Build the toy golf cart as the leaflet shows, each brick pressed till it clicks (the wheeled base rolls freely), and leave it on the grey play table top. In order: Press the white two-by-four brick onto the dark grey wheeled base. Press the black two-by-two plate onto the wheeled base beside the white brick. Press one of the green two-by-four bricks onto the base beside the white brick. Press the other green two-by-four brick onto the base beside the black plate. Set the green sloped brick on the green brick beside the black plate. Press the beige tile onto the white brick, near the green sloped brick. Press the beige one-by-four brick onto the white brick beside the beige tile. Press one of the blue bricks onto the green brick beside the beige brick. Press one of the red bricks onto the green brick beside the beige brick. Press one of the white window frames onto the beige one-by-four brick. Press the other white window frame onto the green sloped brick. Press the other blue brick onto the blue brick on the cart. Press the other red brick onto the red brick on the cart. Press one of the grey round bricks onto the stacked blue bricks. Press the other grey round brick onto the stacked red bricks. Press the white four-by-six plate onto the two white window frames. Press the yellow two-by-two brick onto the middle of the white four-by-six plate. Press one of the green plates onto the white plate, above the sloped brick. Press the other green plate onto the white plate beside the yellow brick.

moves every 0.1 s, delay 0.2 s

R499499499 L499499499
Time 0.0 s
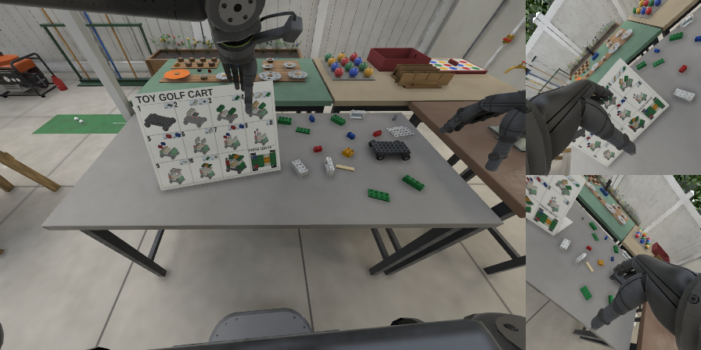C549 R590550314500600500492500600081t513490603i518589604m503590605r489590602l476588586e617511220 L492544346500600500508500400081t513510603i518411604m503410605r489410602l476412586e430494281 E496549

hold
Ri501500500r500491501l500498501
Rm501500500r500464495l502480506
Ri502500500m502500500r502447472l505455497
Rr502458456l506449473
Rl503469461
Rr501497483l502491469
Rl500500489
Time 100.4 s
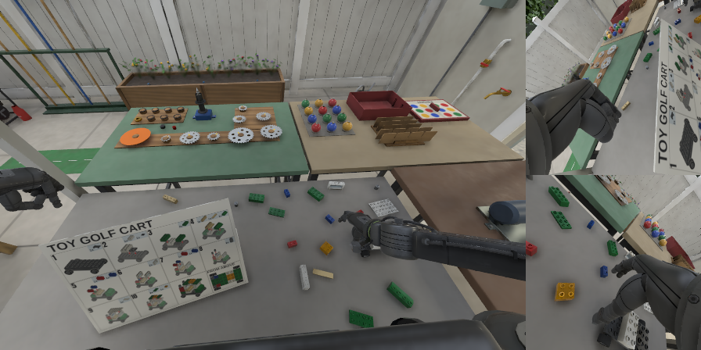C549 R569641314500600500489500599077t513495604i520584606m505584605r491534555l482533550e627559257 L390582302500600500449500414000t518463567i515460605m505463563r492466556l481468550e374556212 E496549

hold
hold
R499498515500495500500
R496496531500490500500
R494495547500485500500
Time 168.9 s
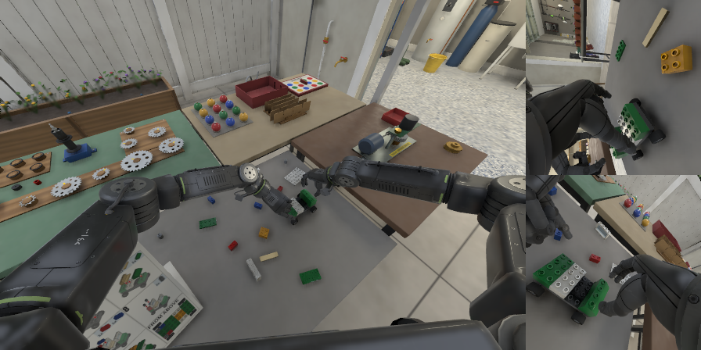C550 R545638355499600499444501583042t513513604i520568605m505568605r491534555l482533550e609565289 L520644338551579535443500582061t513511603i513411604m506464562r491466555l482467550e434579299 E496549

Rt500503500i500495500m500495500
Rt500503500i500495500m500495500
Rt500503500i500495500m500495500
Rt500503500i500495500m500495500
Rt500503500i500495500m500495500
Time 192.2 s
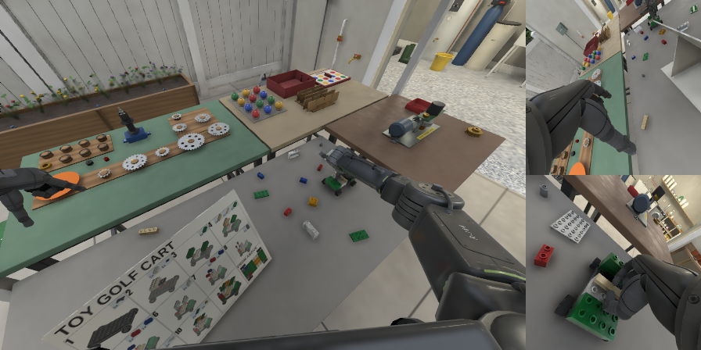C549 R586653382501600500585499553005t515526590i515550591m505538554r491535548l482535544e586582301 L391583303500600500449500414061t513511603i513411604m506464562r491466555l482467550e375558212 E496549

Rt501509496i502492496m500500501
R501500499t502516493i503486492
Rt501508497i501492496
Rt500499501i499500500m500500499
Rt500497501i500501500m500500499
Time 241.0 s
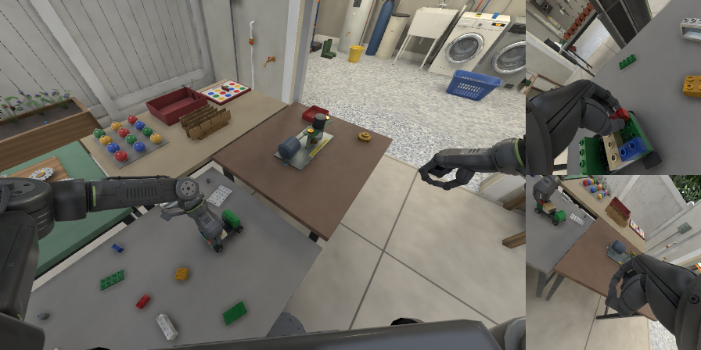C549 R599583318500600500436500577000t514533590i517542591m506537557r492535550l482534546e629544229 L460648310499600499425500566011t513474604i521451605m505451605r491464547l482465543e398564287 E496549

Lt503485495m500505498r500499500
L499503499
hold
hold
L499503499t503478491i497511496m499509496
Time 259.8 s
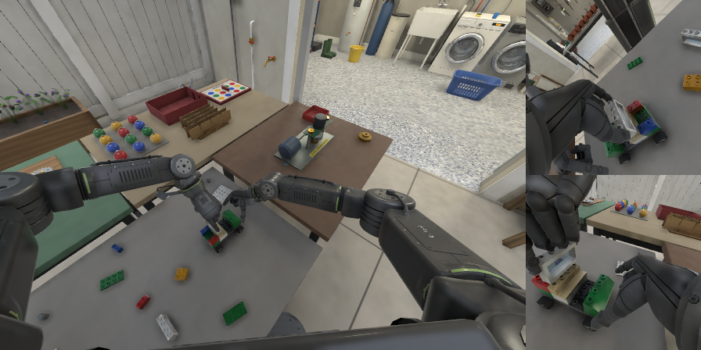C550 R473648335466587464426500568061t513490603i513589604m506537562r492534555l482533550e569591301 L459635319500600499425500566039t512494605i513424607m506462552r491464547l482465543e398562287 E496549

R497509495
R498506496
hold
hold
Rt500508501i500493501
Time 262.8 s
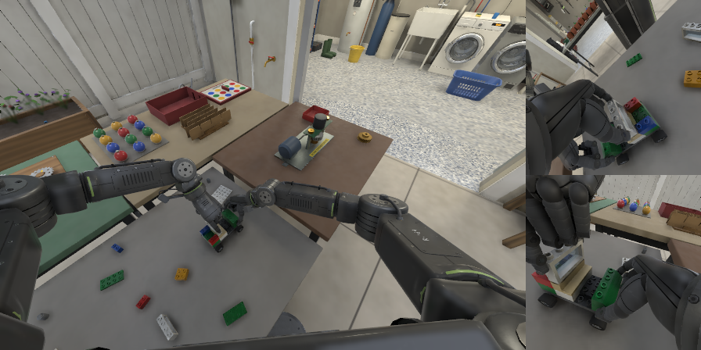C550 R472652334466587463426500568042t512502604i512576605m505537561r492534554l482533549e567593300 L459638319500600500424499565039t512495605i513425607m506462552r491464547l482465543e399564287 E496549

Rt501501501 L500507499
hold
hold
Rt500503500i500496501
Rt501508500i501492501m500500499r500500499l500500499
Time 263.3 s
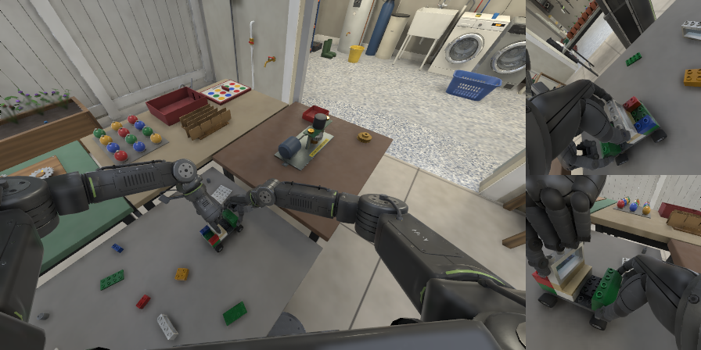C550 R472652334466587463426500568042t513502605i512576605m505537561r492534555l482533549e567593301 L459639319500600501424499565039t512495605i513425607m506462552r491464547l482465543e399564287 E496549

Rt500512500i501487501m500500497r500500498l500500498
Rt500514500i501484500
Rm500500497r500500498l501501498 L500505499
Rt501514499m500500497r500500498l501501498 L500506499
Rr500500498 L500508499
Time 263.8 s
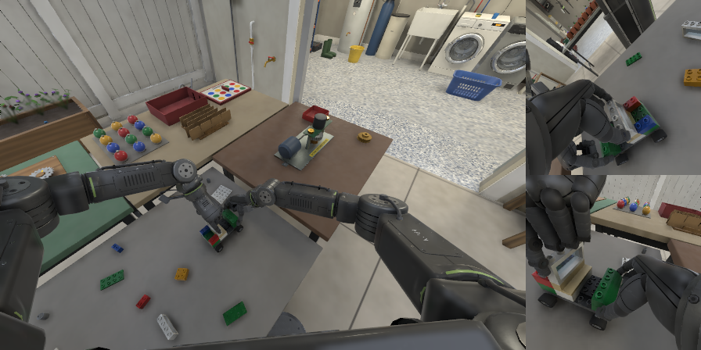C550 R472652334466587464427500568040t512504605i512575606m505537558r492534553l482534547e567593301 L459639319500600501424499565039t512495605i513425607m506462552r491464547l482465543e399564287 E496549

Rm500500498r500500498l500500498 L500509499
Rt501512500i501487500m500500498r500500498 Li502529497
Rt501509500i501490500m500500498r500500498l500500498
Rt501506500i501492500m500501498l500501499 L499503499
Rt501504500i501495500m500501500r500501499 L499499498t502475497i501522499
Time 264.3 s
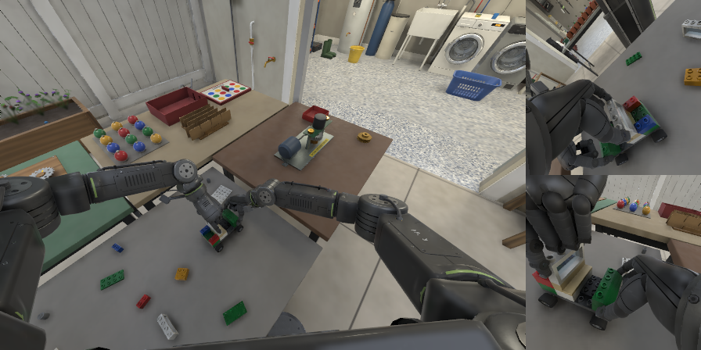C549 R472652334466587464427500568040t512504604i512575605m505537554r492534549l482534544e567593301 L459640320500600501424499565039t513494605i513425607m506462552r491464547l482465543e399565287 E496549

Rt500502500i500498500m500500501r500500501l500500501 L500498498t500492500i500508501
Rt499500500i499500500 Lt500501500i500500501
Rt499500500i499501500 Lt500502500i500499500
Rt500499500i500502500 Lt500502500
Rt500498500i500503500 L500500499t500502500i500499500
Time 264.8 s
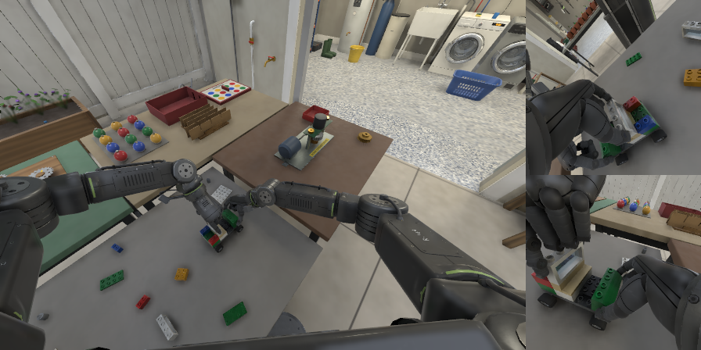C550 R472652334466587463426500568042t512502604i512576605m505537554r492534550l482534544e568593300 L459639319500600500424499565043t512497605i513422607m506462552r491464547l482465543e399564286 E496549

Rt500494500i500506500m500500501r500500501l500499501 Lt500506500i500495499m500500502r500501501l500500501
Rt500489500i500510499m500499504r500500503l500498502 Lt500509500i500491498m500501505
Rt500490499i500509499m500500505l500499503 Lt500507500i500491497r500501505l500501503
Ri501505499m500500505r499500503l500500503 Li500494498m500500505r500501504l501502505
Rm500500504l500500503 Lt501500500i500497499m500500505
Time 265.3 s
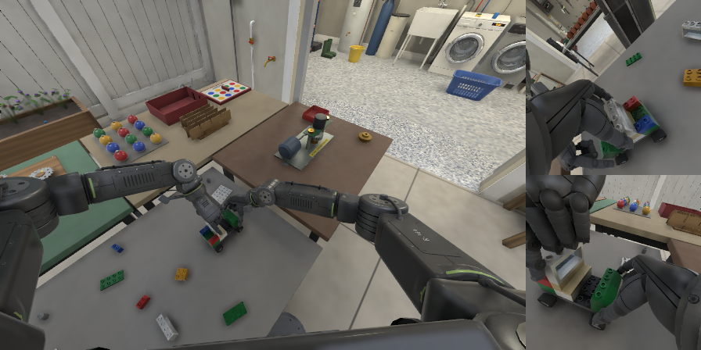C550 R472652334466587463426500568059t512490603i512588604m505537559r492534552l482533547e568593300 L459639319500600500424499565056t512507604i513414605m506463557r491466550l481466545e399564286 E496549

Rr500500502 Li500499500r500500504l500500503
L501497499i500501500m500501503r500500504l500500501
Rm500500501r500500501 L501488499r500500502l500500501e499492501
R501497499l501500501 L500478499t500497500i500503500r500500501l501500502e497488500
R505488503 L500472499t500495500i500506500e495483499
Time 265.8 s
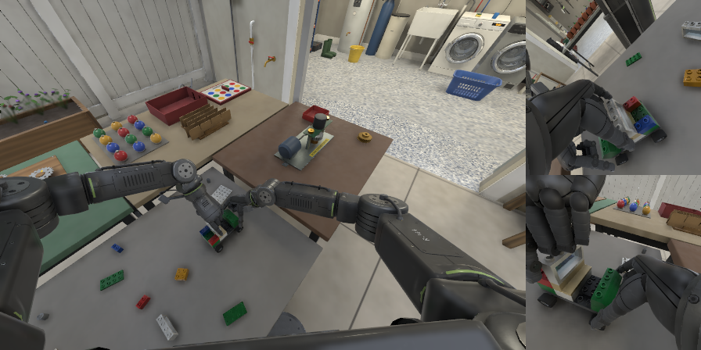C550 R472652334466587463426500568061t512489603i513589604m505536562r492534555l482533549e568593300 L459638319500600500424499565055t513506604i513415605m506464562r491466555l482467549e399564286 E496549

R509477507 L501472499t500495500i500506500e496487499
R510470509 L501481499t500496500i500506500
R509469508 L501490499t500496500i500506500
R505479504 Lt500496500i500506500
Lt500496500i500506500
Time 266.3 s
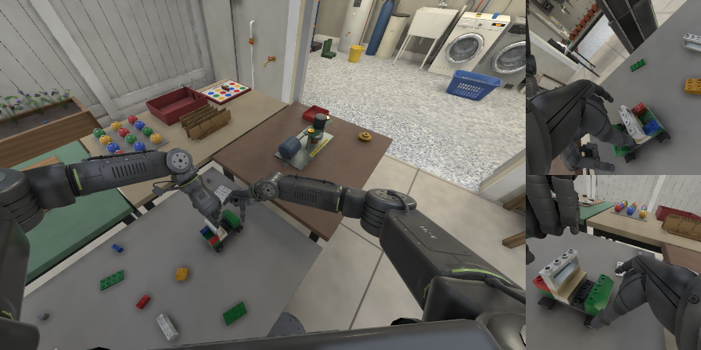C550 R475642337466587464427500568061t512489603i513589604m505536562r492534555l482533550e571589302 L459629319500600501424499565042t513499605i513425605m506464562r491466555l482467550e397559286 E496549

Lt500496500i500506500
Lt500496500i500506500
R501499499 Li500505500
Lt500497500i500505500
Lt500496500i500505500
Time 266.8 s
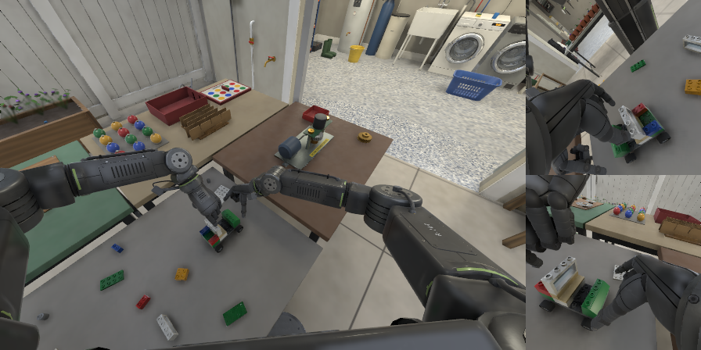C550 R475641337466587463426500568061t512489603i513589604m505536562r492534555l482533550e572588303 L459629319500600500424499565032t513493605i513434605m506464562r491466555l482467550e397559286 E496549

Lt500496500i500505500
L501499499t500496500i500504500
Lt500495500i500504500
Lt500495500i500504500
Lt500495500i500504500
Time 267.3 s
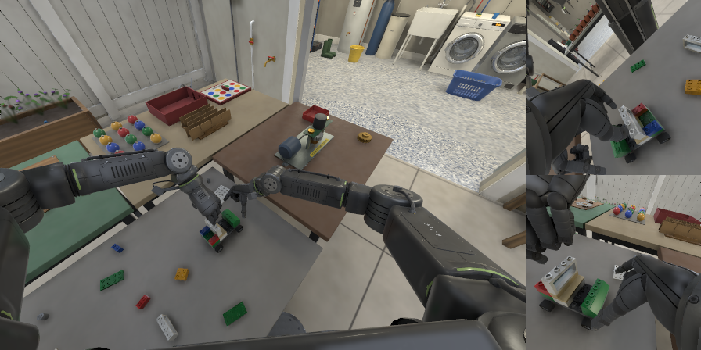C550 R475641337466587463426500568061t512489603i513589604m505536562r492534555l482533550e572588303 L459629319500600500424499565022t513487605i513441605m506464562r491466555l482467550e397559286 E496549

L501500499t500495500i500504500
Lt500495500i500504500
Lt500495500i500504500
R501499499 Lt500495500i500504500
Lt500495500i500504500
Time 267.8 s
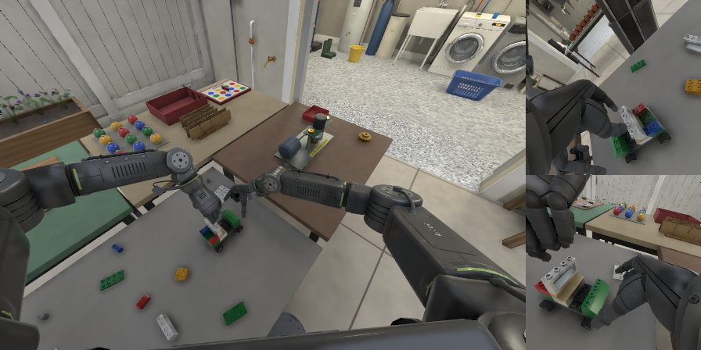C550 R475641337466587463426500568061t512489603i513589604m505536562r492534555l482533550e572588303 L459629319500600500424499565012t513480605i513447605m506464562r491466555l482467550e397559286 E496549

Lt499495500i500504500
Lt499495500i500505500
Lt500495500i501505500
Lt500494500i501505500
Lt500494500i501505500
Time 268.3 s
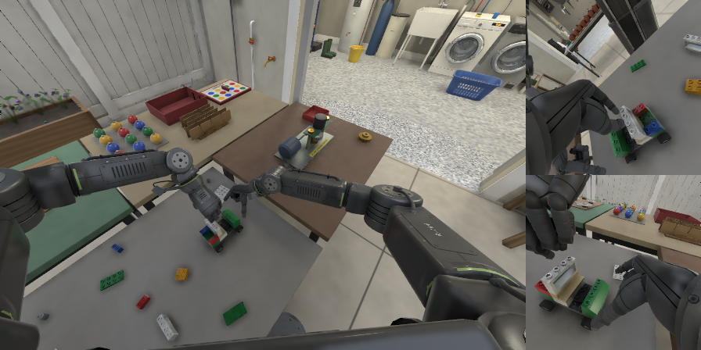C550 R475641337466587463426500568061t512489603i513589604m505536562r492534555l482533550e572588303 L459629319500600500424499565002t512473605i514453606m506464562r491466555l482467550e397559286 E496549

L499498493t500503500i499494500
L494496479t500510500i498486500
L488495462t500516500i498480500
L483495448t500518500i499480500e470492468
L481497441t500518500i500481500
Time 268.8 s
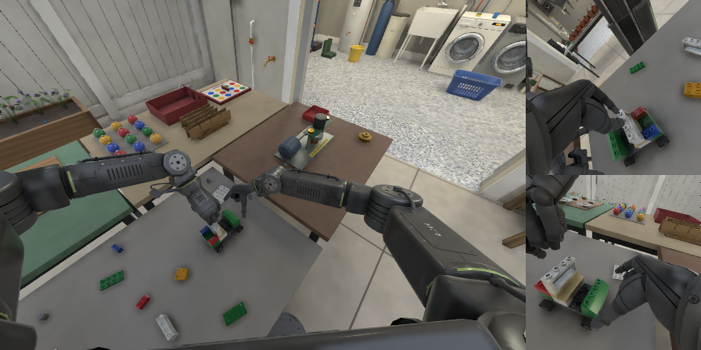C550 R475641337466587463426500568061t512489603i513589604m505536562r492534555l482533550e572588302 L457628313499600501424499565012t513478605i513443606m506464562r491466555l482467550e393558282 E496549

L481500438t500518499i500482499
L481505438t500516499i500485499
L481510438
L481515439
L482520441t500502500e482502456
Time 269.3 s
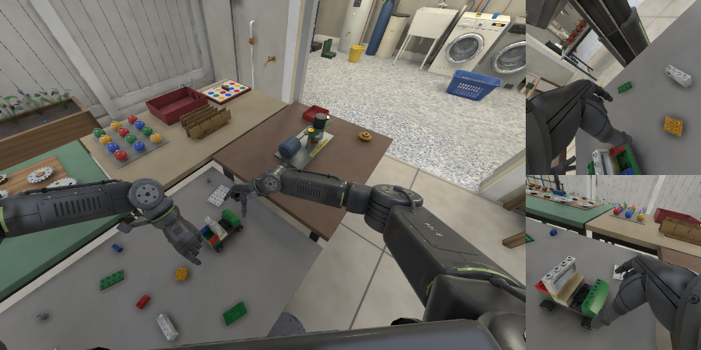C550 R475640337466587463426500568061t512489603i513589604m505536562r492534555l482533550e572588303 L449629288500600501424499565052t512504604i512416605m506464562r491466555l482467550e380556263 E496549

L483524444e487502461
L485524449
L487522457
L490518466
L493513475
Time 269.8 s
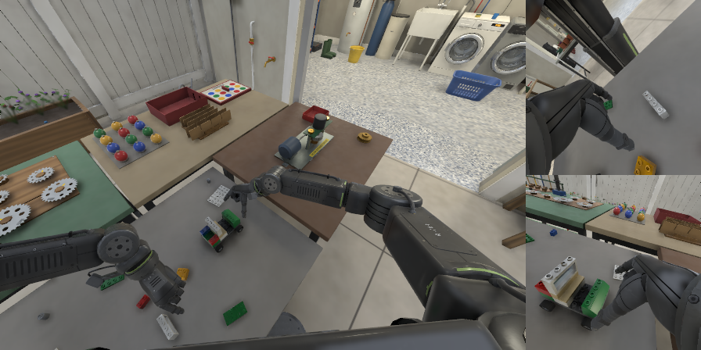C549 R475641337466587463426500568061t512489603i513589604m505536562r492534555l482533550e572588303 L441640263500600501424499565054t512506604i512416605m506464562r491466555l482467550e374558246 E496549

L497507486
L499502494
hold
hold
L497509494500501500500
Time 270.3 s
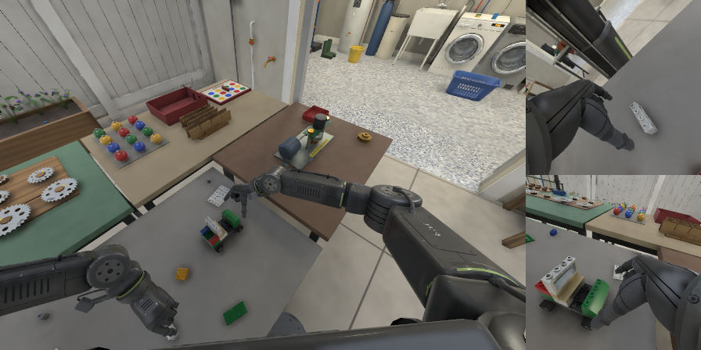C550 R475641337466587463426500568061t512489603i513589604m505536562r492534555l482533550e572588303 L440643259500600500424499565054t512506604i512416605m506464562r491466555l482467550e373559241 E496549

L493517490
L491523488500502499500
L492522489
L495520493
L498518496
L500515498
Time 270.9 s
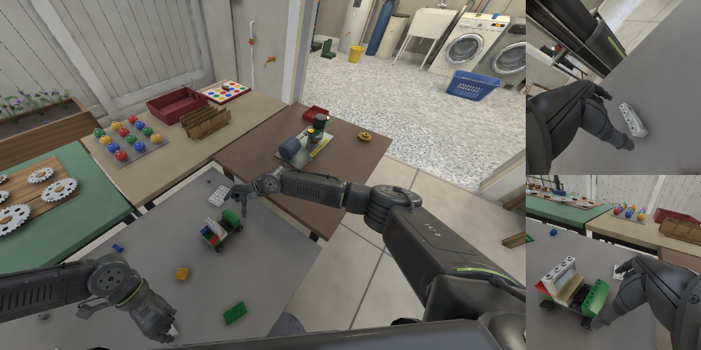C549 R475641337466587463426500568061t512489603i513589604m505536562r492534555l482533550e572588303 L437651255501600500426500567054t512506604i512416605m506464562r491466555l482467550e374561242 E496549

L500513498
L500508499
hold
hold
Lt500496500i500504500
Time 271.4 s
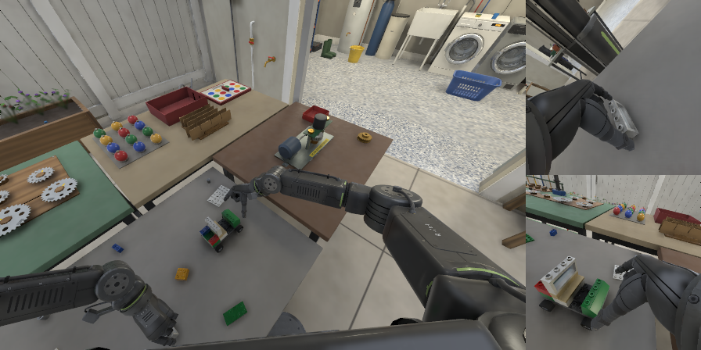C550 R475641337466587463426500568061t512489603i513589604m505536562r492534555l482533550e572588303 L436657254501600500426500567054t512506604i512416605m506464562r491466555l482467550e374563244 E496549

Lt500494500i500507500
Li500506500
Lt500495500i500506500
Lt500494500i500507500
Lt500494500i500506500
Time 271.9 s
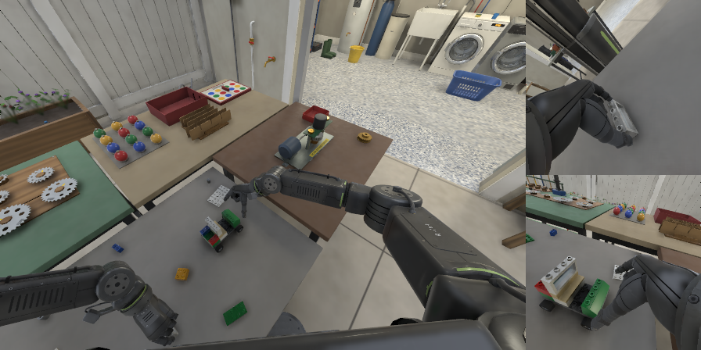C550 R475641337466587463426500568061t512489603i513589604m505536562r492534555l482533550e572588303 L436657254501600500426500567044t513500604i512423605m506464562r491466555l482467550e374563244 E496549

Lt500494501i500507501
Lt501481500i502519499m500500498r500500498l500500498
Lt502468496i503531495m500500497
Lt502464494i503534493r500500497
Li503534493m500500497l501500498
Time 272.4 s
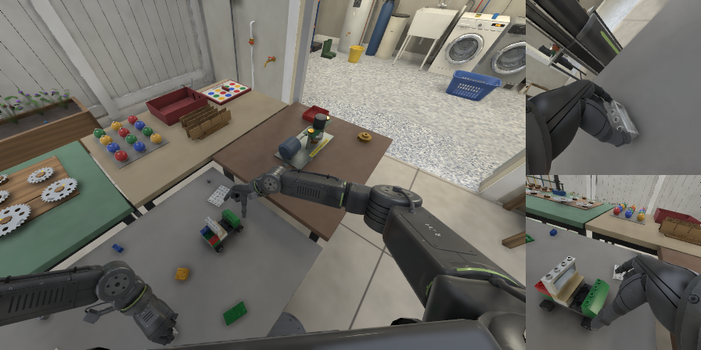C550 R475641337466587463426500568061t512489603i513589604m505536562r492534555l482533550e572588303 L436656254501600500426500567039t513497605i512427605m506464560r491466554l482467549e374563244 E496549

Lr500500498
Lm500500497r500500498l501500498
Lr500500498l500500498
hold
Lm500500497r500500498l500500498
R501500499499500501500 L501497499
R501506500495499505500 L502486500
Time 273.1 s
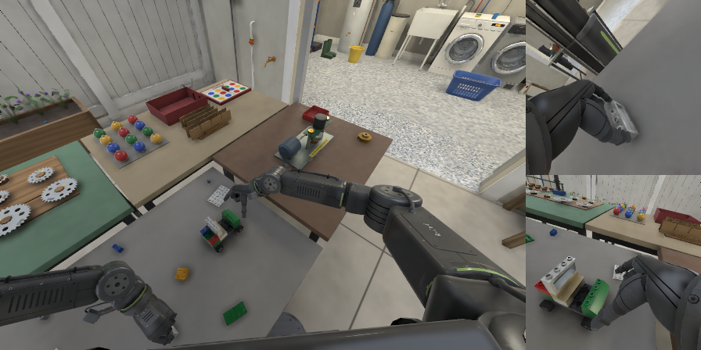C550 R475641337466587463426500568061t512489603i513589604m505536562r492534555l482533550e572588303 L436656254501600500426500567039t513496605i512427605m506464555r492466550l482467545e374563244 E496549

R502512502489499510500 L503473501m500499499r500499499l500499499
R503517504486498513500 L509463507
R503518504485499514500 L516459514
R502513502490499510500 L526458522
L533458529r500499499l500499499
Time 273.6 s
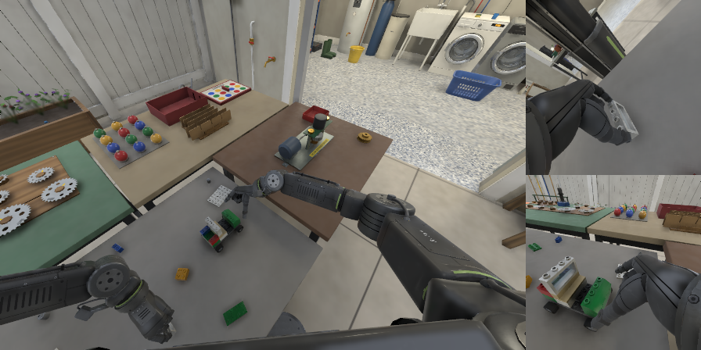C549 R476646339455573449425500566061t512489603i513589604m505536562r492534555l482533550e568595300 L439644258501600501426500567039t512496605i512427605m506463553r492465548l482466544e373559241 E496549

R501501500499500502500 L537458533
L539458535499500500500
L539459536
L539462539
L537468545
